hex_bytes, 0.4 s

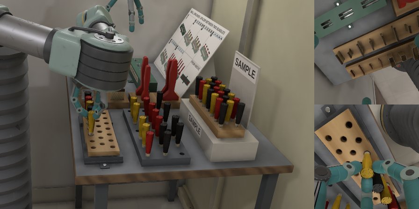R -128 457 955, 0 100 0, -69 0 73, 17, tips 0 -17 145, 15 9 145, -13 8 145. L -82 309 1417, 0 100 0, 32 0 -95, 142, tips 0 82 147, 71 -41 147, -71 -41 147. Base. Camera 557, 4 40 92, 100 -10 0

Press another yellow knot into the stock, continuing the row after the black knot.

7B6750670800800800E078008008008008008008008008007FF8057FE800800800000800800800800800800800800800800800800
